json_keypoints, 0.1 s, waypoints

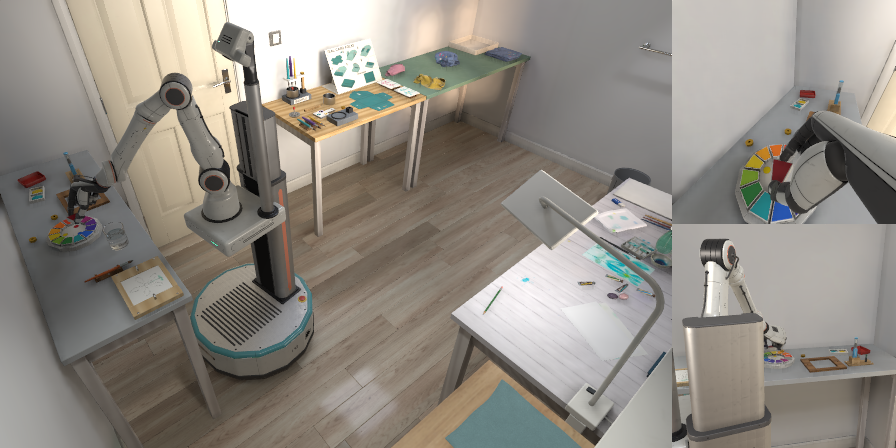R 501 -368 109, 57 -5 -82, -5 -100 3, 22, tips 21 35 176, 22 94 178, 10 64 89, -14 60 80, -31 60 72. Base. Camera 835 1329 1196, -58 -51 -64, -66 75 0
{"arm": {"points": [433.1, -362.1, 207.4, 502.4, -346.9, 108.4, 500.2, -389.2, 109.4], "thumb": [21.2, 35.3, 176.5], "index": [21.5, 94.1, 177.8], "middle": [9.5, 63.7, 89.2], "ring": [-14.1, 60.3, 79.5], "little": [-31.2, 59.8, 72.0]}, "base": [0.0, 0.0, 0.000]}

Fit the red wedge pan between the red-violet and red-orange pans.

{"arm": {"points": [425.5, -378.6, 200.6, 493.6, -389.2, 101.5, 485.4, -414.0, 102.0], "thumb": [21.7, 47.0, 174.0], "index": [23.2, 82.2, 174.8], "middle": [9.5, 63.8, 89.2], "ring": [-14.3, 60.6, 79.3], "little": [-30.2, 58.9, 72.7]}, "base": [0.2, 0.6, 0.000]}
